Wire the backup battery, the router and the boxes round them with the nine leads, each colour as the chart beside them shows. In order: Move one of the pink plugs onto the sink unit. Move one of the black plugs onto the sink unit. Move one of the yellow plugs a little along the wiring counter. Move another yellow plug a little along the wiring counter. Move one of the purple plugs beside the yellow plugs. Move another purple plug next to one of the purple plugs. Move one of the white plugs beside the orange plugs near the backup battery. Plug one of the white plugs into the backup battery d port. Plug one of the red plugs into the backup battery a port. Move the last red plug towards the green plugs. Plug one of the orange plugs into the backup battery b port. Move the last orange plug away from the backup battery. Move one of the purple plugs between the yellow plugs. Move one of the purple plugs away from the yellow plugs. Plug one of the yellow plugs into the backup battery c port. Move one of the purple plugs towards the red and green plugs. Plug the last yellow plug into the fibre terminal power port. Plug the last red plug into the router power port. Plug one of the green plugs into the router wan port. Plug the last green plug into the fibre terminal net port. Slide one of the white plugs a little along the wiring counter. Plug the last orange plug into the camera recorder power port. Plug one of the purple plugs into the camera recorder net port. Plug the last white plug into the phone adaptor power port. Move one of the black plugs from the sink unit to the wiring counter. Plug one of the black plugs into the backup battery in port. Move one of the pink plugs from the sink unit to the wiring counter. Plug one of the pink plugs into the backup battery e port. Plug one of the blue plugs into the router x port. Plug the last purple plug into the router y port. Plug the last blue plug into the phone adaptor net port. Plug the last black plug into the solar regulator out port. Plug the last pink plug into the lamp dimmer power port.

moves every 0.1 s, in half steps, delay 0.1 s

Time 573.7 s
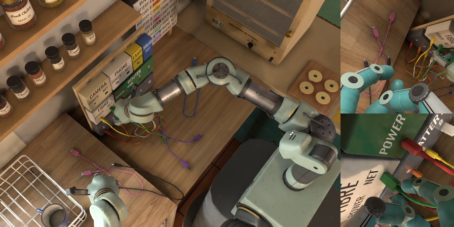C564 R454792395454580538561559448022t500528601i512507647m488507647e545727399 L449760320472576558467435569020t500472600i512493646m489493646e481732220

Rt500499498m501499500
hold
Lt500500501
Rt500500501 Lt500499501
Lt500499502
Rt500501502 Lt500499502
R506492498t500501502
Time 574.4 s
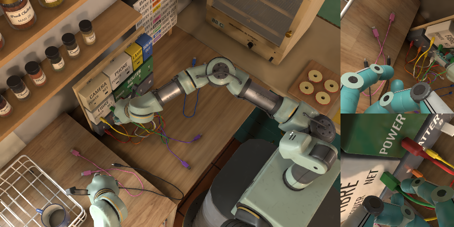C564 R454792395454580538561559448021t500528601i512507647m488507646e545727399 L449760320472576558467435569021t500472602i512493646m489493646e481732220

R509484495 Lt500501498
R516470491
R528456490500502500500t500499498e510462499
R545444494500510500500
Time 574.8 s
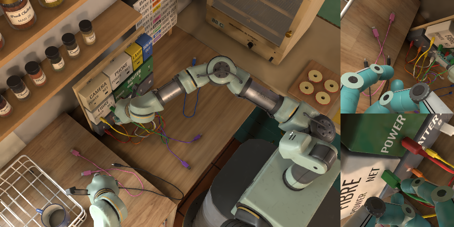C564 R455788394454580538561559448021t500528602i512507647m488507646e546724400 L449760320472576558467435569020t500473600i512493646m489493646e481732220

R564444501499518498500
R581450518497530497500 Lt500500501
R595460532496540495500 Lt500499501
R600472547496546495500t500500501 Lt500499502
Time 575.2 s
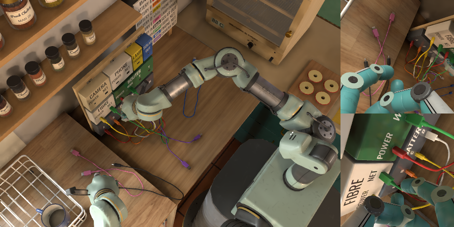C564 R466781396460581543554558440021t500528600i512507647m488507646e551714402 L449760320472576558467435569020t500472600i512493646m489493646e481732220

R599484553496550495500t500501501 Lt500499502
R590496558493550495500t500501502
R580504558493550495500 Lt500500498
R571514560493550495500 Lt500501497
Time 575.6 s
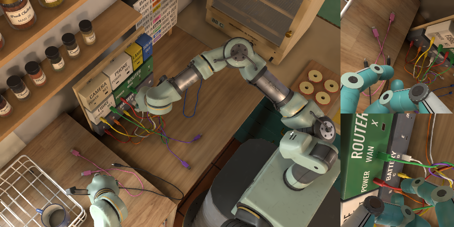C564 R481779405475583549537555425021t500528602i512507647m488507646e557710407 L449760320472576558467435569021t500472602i512493646m489493646e481732220

R564524561493550495500t500499498 Lt500501498
R558532563492550496500
R551540564490550498500
R545548566492550499500 Lt500500501
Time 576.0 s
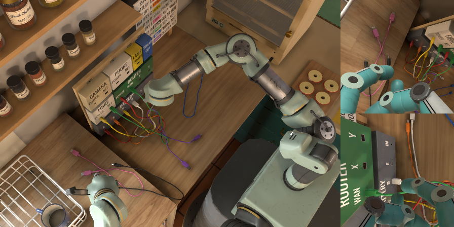C564 R491784415490586550516551416021t500528600i512507647m488507646e559712412 L449760320472576558467435569020t500472600i512493646m489493646e481732220

R540558566492550499500
R534574568494548500500t500500501 Lt500499502
R524592569496544501500t500501501 Lt500499502
R513608568497540500500t500501502
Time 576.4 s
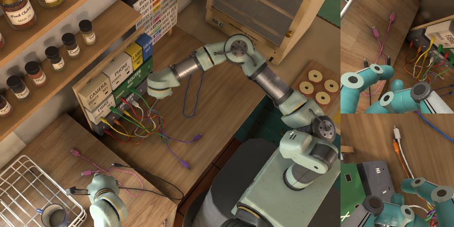C564 R496795426504588547493548412021t500528601i512507647m488507646e559721416 L449760320472576558467435569021t500472602i512493646m489493646e481732220

R502616564500536500500 Lt500500498
R493612553500532500500 Lt500501497
R489600543501526502500t500500498 Lt500501498
R489578530501520502500t500499498
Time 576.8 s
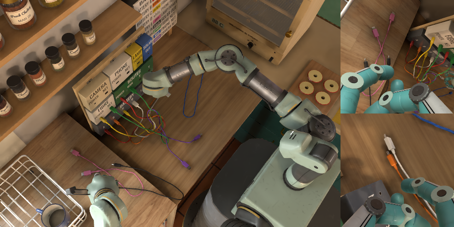C564 R496814435513588545476547415021t500528602i512507647m488507646e554736415 L448760320472576558467435569020t500472600i512493646m489493646e481732219

R493554519501512502500
R496530511 Lt500500501
R501512504500504500500
R504504502500502500500t500500501 Lt500499502
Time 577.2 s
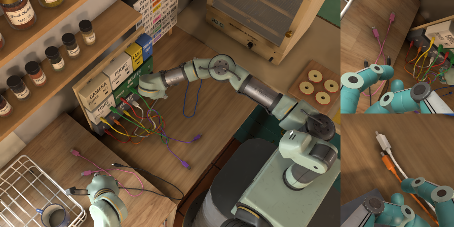C564 R494821438515588545472547417021t500528600i512507647m488507646e552743413 L449760320472576558467435569020t500472600i512493646m489493646e481732219

R504498502t500501501
Rt500501502
Lt500501498
Ri506503500m493504500
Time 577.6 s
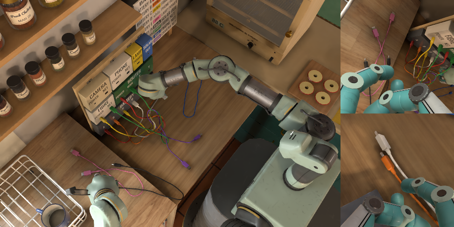C564 R494821438516588545471547417021t500528602i512507647m488507646e551743413 L449760320472576558467435569021t500472602i512493646m489493646e481732219

Rt500500498
Rt500499498m494503500
hold
hold
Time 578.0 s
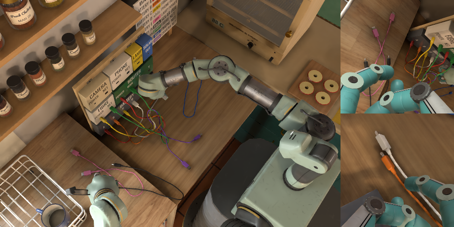C564 R494821438516588545471547417030t500528600i518510647m482510646e551743413 L449760320472576558467435569020t500473600i512493646m489493646e481732219

Lt500499501
Lt500499502
Rt500501501 Lt500499502
Rt500501502
Lt500501498
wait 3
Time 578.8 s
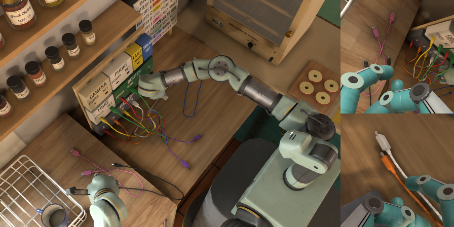C564 R494821438516588545471547417031t500529602i518510647m482510646e552743413 L449760320472576558467435569020t500473600i512493646m489493646e481732219

hold
Lt500500501
R511498504500502500500 Lt500499501
R520498512500508500500 Lt500499502
R537498526500518500500 Lt500499502
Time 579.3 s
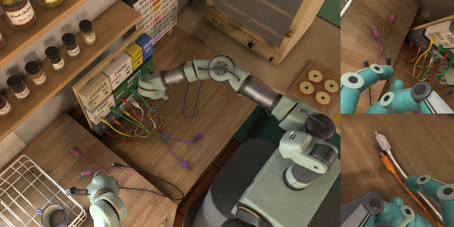C564 R495821438516588545471547417031t500529602i518510647m482510646e552743413 L449760320472576558467435569020t500472601i512493646m489493646e481732219

R553496542498526501500
R561494548498530501500 Lt500500498
R559494545500528503500 Lt500501497
R544496531500520500500 Lt500501498
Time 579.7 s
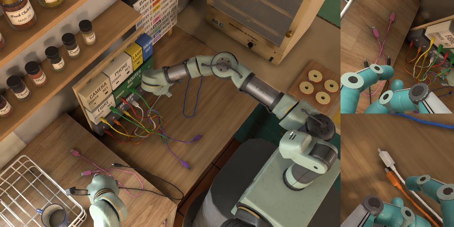C564 R502821444521588542460547421031t500529602i518510647m482510646e557743419 L449760320472576558467435569021t500472601i512493646m489493646e481732219

hold
hold
R506498500500502500500 Lt500500501
hold
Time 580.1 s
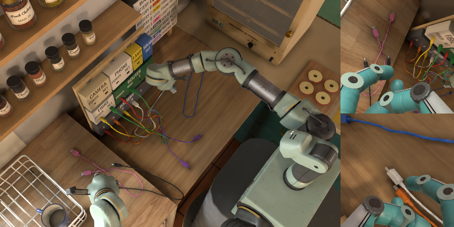C564 R506821447524588540455547424031t500529602i518510647m482510646e558742420 L449760320472576558467435569020t500472600i512493646m489493646e481732219

Lt500499502
R504498502 Lt500499502
R506500508497504503500
R510506515495510504500 Lt500500498
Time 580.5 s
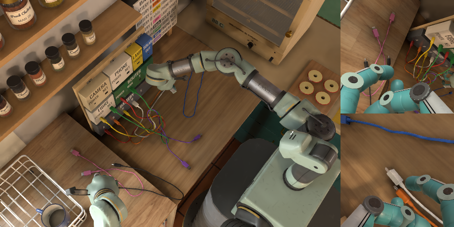C564 R506821447524588540454547425031t500529602i518510647m482510646e558743420 L449760320472576558467435569021t500472602i512493646m489493646e481732219

R516514526491518508500 Lt500501497
R521520534489524509500 Lt500501498
R522524539489526509500
R520526533491522508500
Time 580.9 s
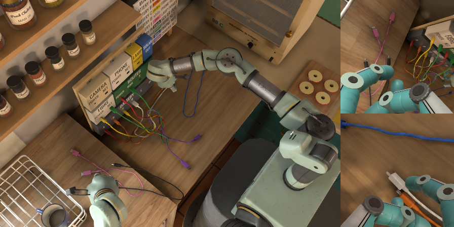C564 R508823451525591534445542427031t500529602i518510647m482510646e560746422 L449760320472576558467435569020t500472600i512493646m489493646e481732219

R515526521494514505500 Lt500500501
R512524511
R509520505 Lt500499502
R507516502
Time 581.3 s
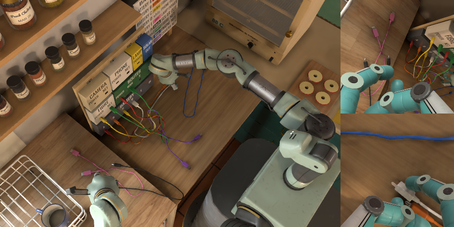C564 R510828455525593528439538431031t500529602i518510647m482510646e561750423 L449760320472576558467435569020t500472601i512493646m489493646e481732219

hold
Lt500501498
hold
Ri501501500
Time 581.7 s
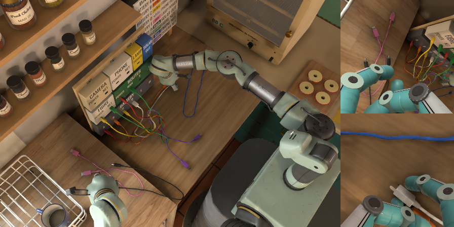C564 R510830455525593528439538431031t500529602i518510647m482510646e561751423 L449760320472576558467435569020t500472600i512493646m489493646e481732219

Ri501502500
Ri501503500
Ri489495498m511494498
Lt500499501
Lt500499502
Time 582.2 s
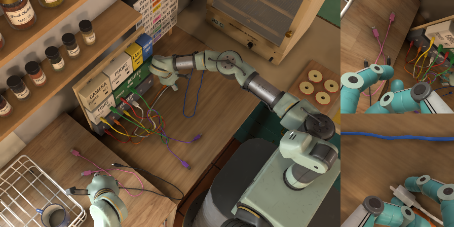C564 R510830455525593528439538431022t500529602i512508646m488507646e561751423 L449760320472576558467435569020t500472600i512493646m489493646e481732219

Lt500499502
Ri496499499m504500499
Lt500501498
hold
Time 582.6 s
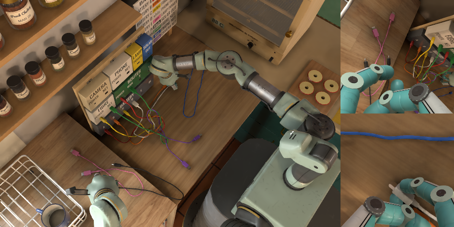C564 R510830455525593529439538431020t500528602i511506646m489505646e561751423 L449760320472576558467435569021t500472602i512493646m489493646e481732219

Rt500499498
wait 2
Lt500500501
Lt500499501
Lt500499502
Lt500499502
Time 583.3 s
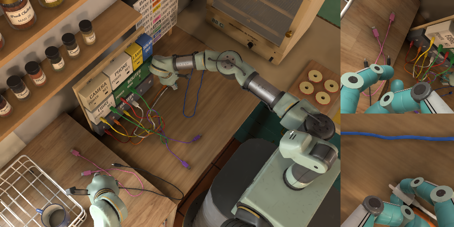C564 R510830455525593529439538431019t500528600i511506646m489505646e561751423 L449760320472576558467435569021t500472601i512493646m489493646e481732219

R504496499
R512488495505502506500 Lt500501498
R518480490512506514500
R524476482518510521500
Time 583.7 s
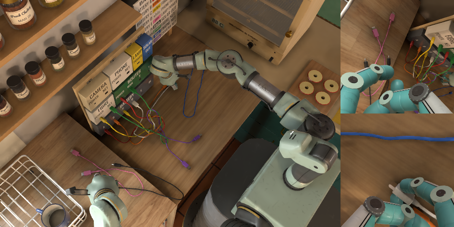C564 R511829455523592530437538432019t500527601i511506646m489505646e563749425 L448760320472576558467435569020t500472600i512493646m489493646e481732219

R528480477522514529500
R528488474523518533500
R526494475522520536500 Lt500500501
R525498474522522536500 Lt500499501
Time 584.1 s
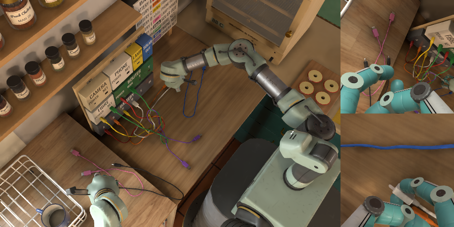C564 R514827451511591540426534443019t500528600i511506646m489506646e573744432 L449759320472576558467435569020t500473600i512493646m489493646e481732219

R523500475525524536500 Lt500499502
R525502474525524536500 Lt500499502
R525504474525524533500
R522506476523520530500 Lt500500498
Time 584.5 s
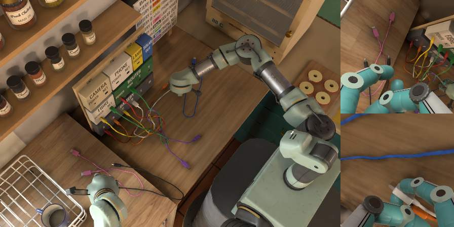C564 R518827448499585552413525457019t500527601i511506646m489506646e579744436 L449760320472576558467435569021t500472602i512493646m489493646e481732219

R517510480519518526500 Lt500501497
R511514488 Lt500501498
R508518494e492514496
R504514499503502503500
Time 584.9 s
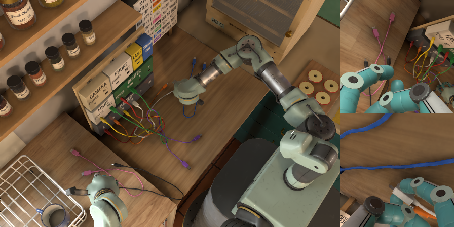C564 R519829445494580559408518466019t500528600i511506646m489506646e579747436 L449760320472576558467435569020t500472600i512493646m489493646e481732219

Lt500500501
hold
Rt500501501i498501500 Lt500499502
Rt500501502 Lt500499502
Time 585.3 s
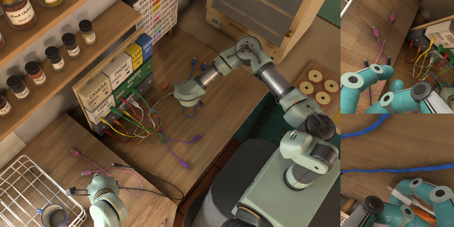C564 R519830445494580560408518466019t500528601i510505645m488506647e578747436 L449760320472576558467435569020t500472601i512493646m489493646e481732219

hold
Ri499501500 Lt500500498
Rt500500498i508504499m492505500 Lt500501497
Rt500499498m493504499 Lt500501498
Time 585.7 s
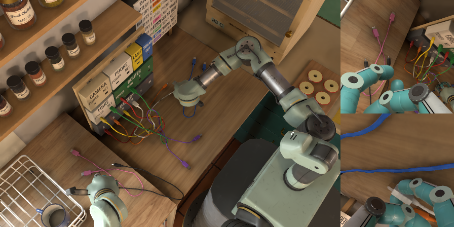C564 R519830445494580560408518466020t500529602i510505645m487506647e578747436 L449760320472576558467435569021t500472600i512493646m489493646e481732220

Rm492504499
Ri508505499
Ri510506501m500500501 Lt500500501
Ri512507503m502499501
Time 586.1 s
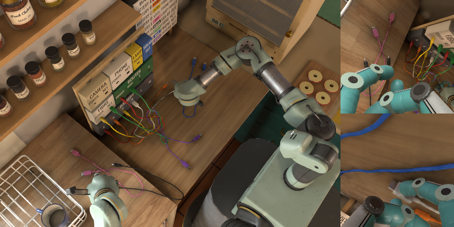C564 R519830446494580560408518466026t500528600i511506640m479510646e578747436 L449760320472576558467435569020t500472600i512493646m489493646e481732220

Rt500501501i517509506 Lt500499502
Rt500501502i517508506m502499500
Ri517508506
Ri518508505 Lt500501498
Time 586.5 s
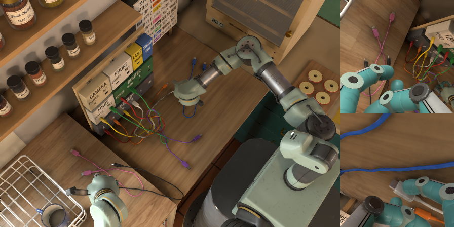C564 R519829446493580560407518466028t500529602i515508642m482509647e579746436 L449759320472576558467435569021t500471602i512493646m489493646e481732219

Ri518508505m501500500
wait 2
Ri516508505
R505506496i515508505
R505500496i514508505 Lt500499501
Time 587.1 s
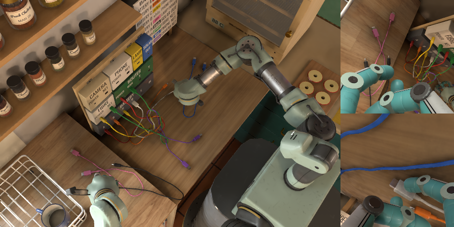C564 R519829446493580560407517466029t500529602i517509643m483509647e579746436 L449760320472576558467435569020t500473600i512493646m489493646e481732220

R503490495 Lt500499502
R500478494499496496500 Lt500499502
R496466495496492493500i512507504
R485464494493486485500i508505504 Lt500501498
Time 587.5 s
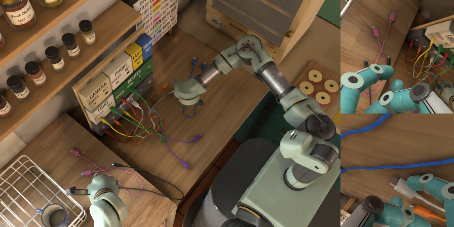C564 R519827445494580559408518466035t500529602i524513646m483509647e579744436 L448760320472576558467435569021t500472602i512493646m489493646e481732219

R475466495489478481500i498499501
R467474491485472473500i491495499m500501500
R464480491484470469500i490494498m499501500
R461482491485468466500i492496498
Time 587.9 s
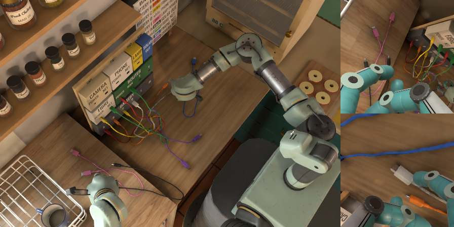C564 R515823444497584554415526454035t500529602i525514648m483509647e576741434 L449760320472576558467435569020t500473600i512493646m489493646e481732219

R458482491485468466500m499501500 Lt500500501
R457486489487468466500 Lt500499501
R456490488487468466500 Lt500499502
R453496485489468465500 Lt500499502
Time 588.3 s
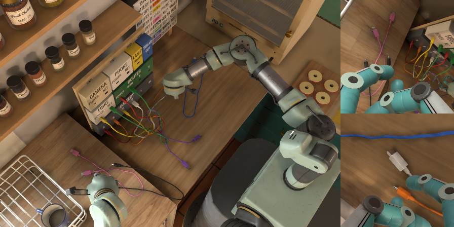C564 R508821442504588547431537438032t500529602i519511646m482510647e567739428 L449760320472576558467435569020t500472601i512493646m489493646e481732219

R450502484490468466500
R447506484490466466500 Lt500500498
R447508484491468468500 Lt500501497
R456506485494472474500 Lt500501498
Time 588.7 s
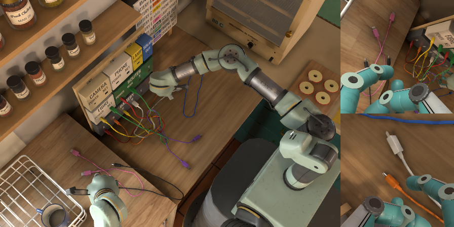C564 R500822440514589543451544425031t500529602i519511646m482510647e556742418 L449760320472576558467435569021t500472601i512493646m489493646e481732219

R468504487496478480500
R484502493
Lt500500501
hold
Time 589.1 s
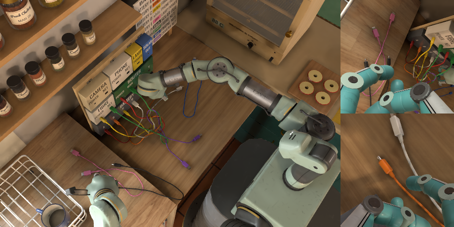C564 R494822438519588543465547419031t500529602i519511646m482510647e550745411 L448760320472576558467435569020t500472600i512493646m489493646e481732219

Lt500499502
Lt500499502
R503498497500500500500
Lt500500498
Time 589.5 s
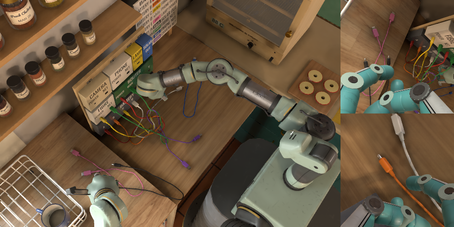C564 R494823438518588543466547419031t500529602i519511646m482510647e550745411 L449759320472576558467435569021t500472602i512493646m489493646e481732219

Lt500501497
Ri493496500m506497500 Lt500501498
hold
Rm506497500
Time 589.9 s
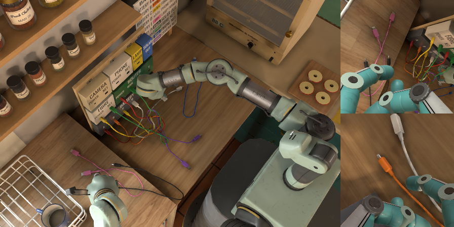C564 R494823438519588543466547419028t500529602i516509647m484509647e550745411 L449760320472576558467435569020t500472600i512493646m489493646e481732219

Lt500500501
hold
Lt500499502
hold
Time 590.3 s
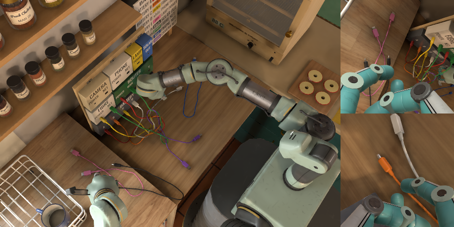C564 R494823438519588543466547419021t500529602i512507646m488507647e550745411 L449760320472576558467435569020t500472601i512493646m489493646e481732219

hold
Lt500501498
Rt500500499
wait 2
Rt500500501
hold
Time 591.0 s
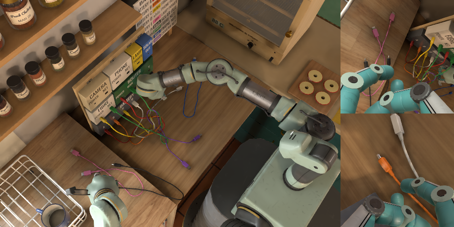C564 R494823438519588543466547419021t500529602i512507646m488507647e550745411 L449760320472576558467435569020t500473600i512493646m489493646e481732219

Ri505503500m495503500 Lt500499501
Lt500499502
Rt500499498 Lt500499502
hold
Lt500501498
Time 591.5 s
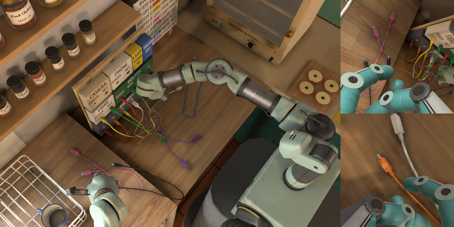C564 R494823438519588543466547419028t500528601i517509646m484509647e550745411 L449760320472576558467435569021t500472602i512493646m489493646e481732219

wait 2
Rt500500501
Rt500501501
Rt500501502 Lt500500501
Lt500499501
Lt500499502
Lt500499502
hold
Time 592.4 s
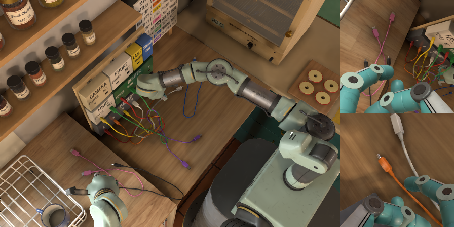C564 R494823438519588543466547419029t500529603i517510646m483510647e550745411 L449760320472576558467435569021t500472601i512493646m489493646e481732219

Lt500501498
R507498505500498500500
R512502514498496501500
R519506529497492503500
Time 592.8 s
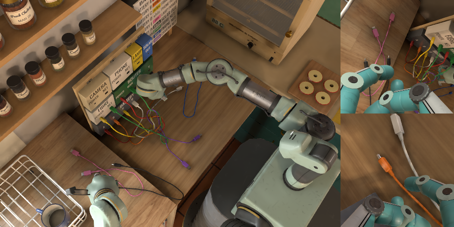C564 R494823438519588543466547418029t500529603i517510646m483510647e550745411 L449760320472576558467435569020t500472600i512493646m489493646e481732219

R526510543494488502500
R531514552494484502500 Lt500500501
R533516558494482502500 Lt500499501
R528520549494484502500 Lt500499502
